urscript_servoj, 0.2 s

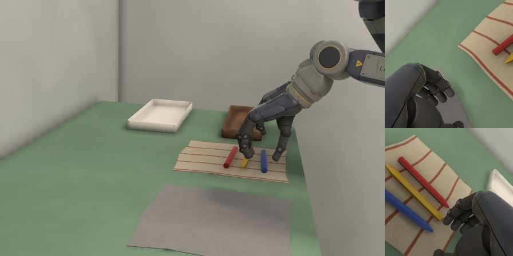R joints -21 -29 -14 126 -25 -63 30, 297 -88 844, 3 0 -100, 99 11 3, 38, tips 15 20 124, 21 73 125, 4 73 125, -13 74 121, -27 76 110. L joints -61 -44 42 131 13 -59 24, 328 199 873, 3 0 -100, -98 18 -3, 38, tips 15 -21 125, 21 -74 125, 4 -73 125, -13 -74 122, -28 -76 109. Torso joints 621. Base. Camera 363 1134 1176, 12 -96 -27, -99 -14 5
servoj([-0.3709, -0.5078, -0.2488, 2.1952, -0.4448, -1.0979, 0.5232]) # right
rq_move(154) # right
set_thumb([0.015, 0.020, 0.124]) # right
set_index([0.021, 0.073, 0.125]) # right
set_middle([0.004, 0.073, 0.125]) # right
set_ring([-0.013, 0.074, 0.121]) # right
set_little([-0.027, 0.076, 0.110]) # right
servoj([-1.0686, -0.7681, 0.7263, 2.2824, 0.2212, -1.0218, 0.4171]) # left
rq_move(155) # left
set_thumb([0.015, -0.021, 0.125]) # left
set_index([0.021, -0.074, 0.125]) # left
set_middle([0.004, -0.073, 0.125]) # left
set_ring([-0.013, -0.074, 0.122]) # left
set_little([-0.028, -0.076, 0.109]) # left
set_torso([0.621])
set_base([0.000, 0.000, 0.0000])

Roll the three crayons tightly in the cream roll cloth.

servoj([-0.3857, -0.5967, -0.2094, 2.2352, -0.4224, -1.0357, 0.4953]) # right
set_thumb([0.016, 0.020, 0.124]) # right
set_little([-0.027, 0.075, 0.110]) # right
servoj([-1.0412, -0.6900, 0.4671, 2.2794, -0.0529, -1.0569, 0.5666]) # left
set_ring([-0.013, -0.073, 0.122]) # left
set_little([-0.027, -0.076, 0.109]) # left
set_base([0.000, 0.000, -0.0004])
